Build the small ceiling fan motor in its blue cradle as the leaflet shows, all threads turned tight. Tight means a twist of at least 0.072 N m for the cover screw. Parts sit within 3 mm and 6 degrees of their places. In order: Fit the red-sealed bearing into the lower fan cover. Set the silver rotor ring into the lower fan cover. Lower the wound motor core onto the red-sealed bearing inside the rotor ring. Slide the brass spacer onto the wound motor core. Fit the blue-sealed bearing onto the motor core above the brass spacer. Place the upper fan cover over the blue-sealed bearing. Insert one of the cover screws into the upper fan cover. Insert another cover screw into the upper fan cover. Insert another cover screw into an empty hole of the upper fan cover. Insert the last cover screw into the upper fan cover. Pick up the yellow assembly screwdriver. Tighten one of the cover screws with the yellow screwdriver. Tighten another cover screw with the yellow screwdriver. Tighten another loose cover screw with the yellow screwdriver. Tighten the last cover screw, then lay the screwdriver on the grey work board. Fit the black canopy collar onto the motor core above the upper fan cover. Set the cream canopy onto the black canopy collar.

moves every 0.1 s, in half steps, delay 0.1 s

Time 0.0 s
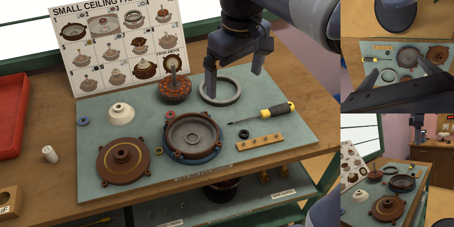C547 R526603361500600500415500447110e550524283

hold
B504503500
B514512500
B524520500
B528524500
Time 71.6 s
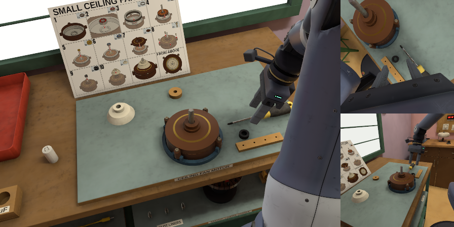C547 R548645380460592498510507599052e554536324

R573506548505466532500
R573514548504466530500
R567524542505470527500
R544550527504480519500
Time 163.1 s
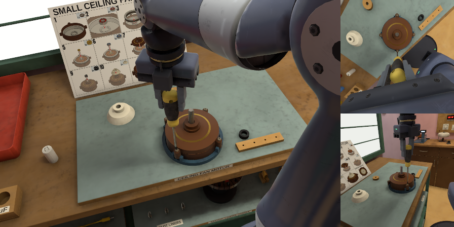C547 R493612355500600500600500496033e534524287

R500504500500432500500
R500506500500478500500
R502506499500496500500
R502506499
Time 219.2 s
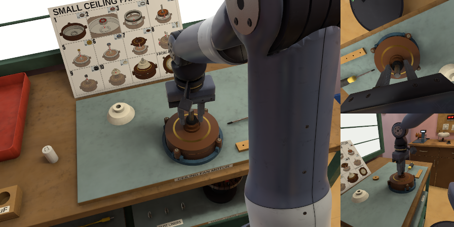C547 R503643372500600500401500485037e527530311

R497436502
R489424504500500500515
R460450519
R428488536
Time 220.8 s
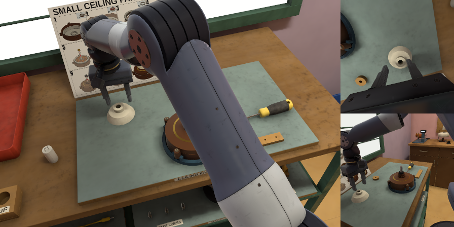C547 R449651400501600500401501485052e496557338

R500522500
hold
hold
hold
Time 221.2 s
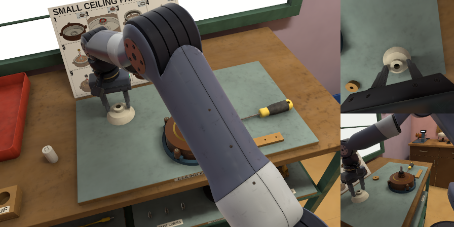C547 R448657400500600500401500485052e494560340

hold
R502500499500500500460
R502500499500500500460
R502498499500500500460
R502498499500500500460
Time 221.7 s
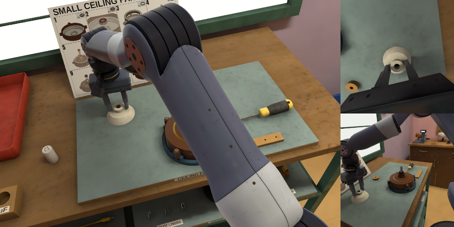C547 R448657400500600500401500485033e494560340

hold
hold
R503494501
R504478500
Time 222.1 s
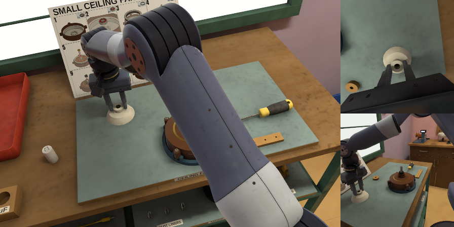C547 R448657400500600500401500485032e494560340

R507460496
R525442487
R547432477
R568434466
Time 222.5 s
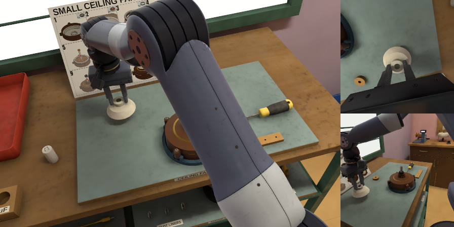C547 R453646398500600500401500485032e499552335

R580444459
R587448458
R588448457
R588448457
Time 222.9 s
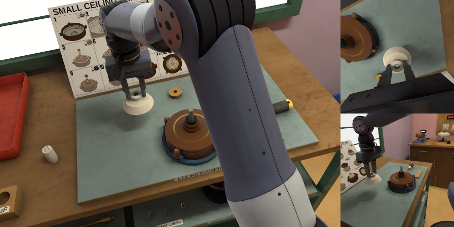C547 R468635390500600501401500485032e508542327

R586450456
R587452458
R588456457
R590464456
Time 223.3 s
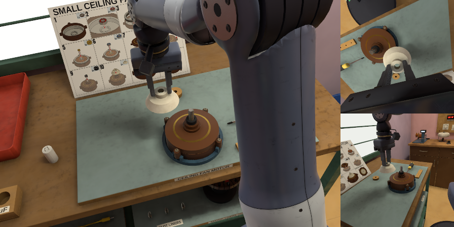C547 R489624379500600500401500485032e524530310

R585476459
R560498471
R535516484
R515514494
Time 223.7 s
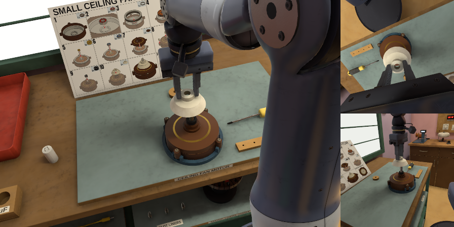C547 R503623373500600500401500485032e530527302

R505504497
hold
hold
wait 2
R501514502
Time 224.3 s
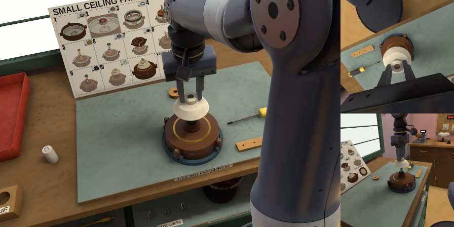C547 R503623372500600500401500485032e530527301

R501528502
R500532500
R500528500
R500528500
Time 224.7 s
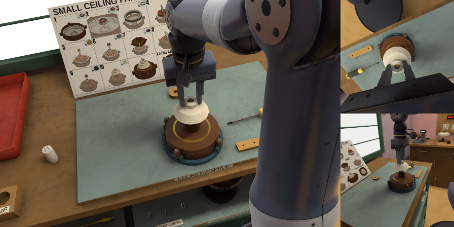C547 R503629372500600500401500485032e529527305

R502530499
R502534499
R500534500
R500530500
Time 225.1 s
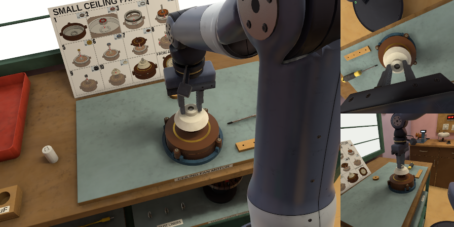C547 R503636373500600500401500485032e528529308

R502524499
R502512499
hold
hold
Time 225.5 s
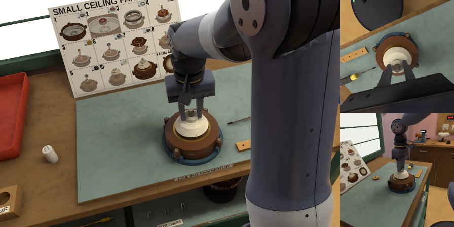C547 R503640372500600500401500485032e527529310

R500500500500500500512
hold
hold
hold
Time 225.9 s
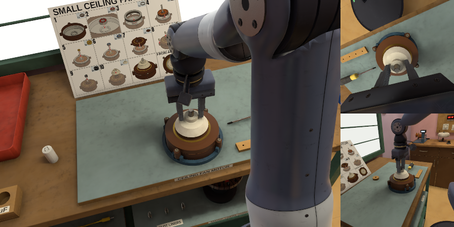C547 R503640373500600500401500485044e527529310

R502490499
R502472499
R503448498
R503426493
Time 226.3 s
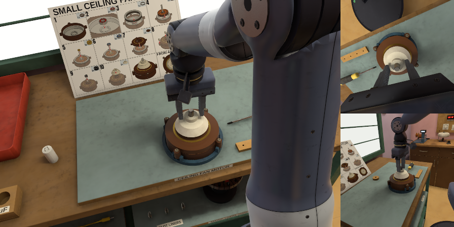C547 R503636372500600500401500485044e528528307

R507422477
R511430452
R515446442
R514466452
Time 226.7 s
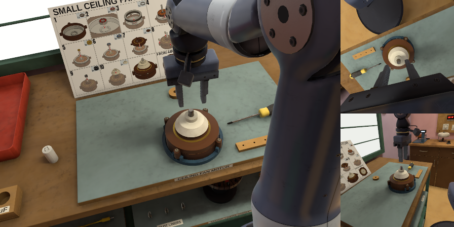C547 R505620366500600501401500485044e533525293

R509482472
R503492489
R501498497
hold
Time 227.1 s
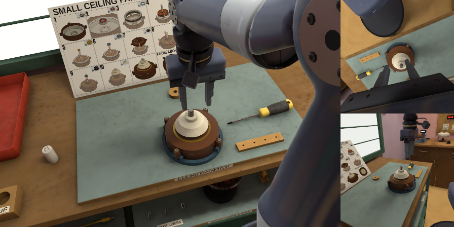C547 R506617360500600500401500485044e535524288

hold
hold
hold
hold
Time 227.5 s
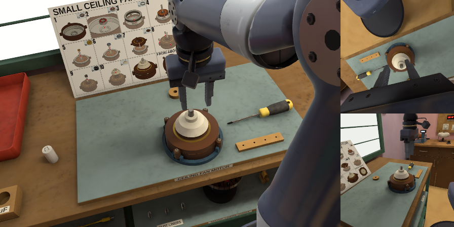C547 R506617360500600500401500485044e535524288

hold
hold
hold
hold
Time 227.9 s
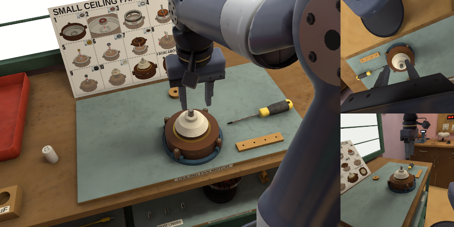C547 R506617360500600500401500485044e535524288

done
